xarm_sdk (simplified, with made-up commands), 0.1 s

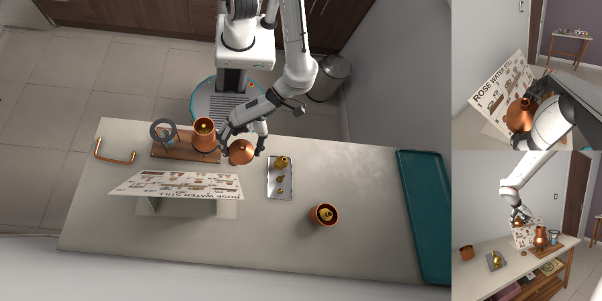R 695 11 264, 51 0 -86, -1 -100 -1, 82, tips 22 14 177, 34 119 178, 9 117 178, -14 61 80, -31 60 72. Base. Camera 961 -65 940, -36 3 -93, -4 100 5
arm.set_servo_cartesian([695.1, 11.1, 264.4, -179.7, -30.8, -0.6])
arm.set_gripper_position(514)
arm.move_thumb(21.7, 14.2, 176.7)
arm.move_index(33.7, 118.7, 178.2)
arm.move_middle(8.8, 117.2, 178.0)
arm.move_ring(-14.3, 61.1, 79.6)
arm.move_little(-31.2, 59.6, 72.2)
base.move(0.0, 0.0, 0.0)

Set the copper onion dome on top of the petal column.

arm.set_servo_cartesian([661.6, -28.6, 281.5, -180.1, -30.1, -4.4])
arm.set_gripper_position(423)
arm.move_thumb(23.7, 35.0, 174.7)
arm.move_index(32.6, 107.3, 177.7)
arm.move_middle(8.8, 108.0, 176.6)
arm.move_ring(-14.7, 60.8, 79.7)
arm.move_little(-30.6, 59.6, 72.2)
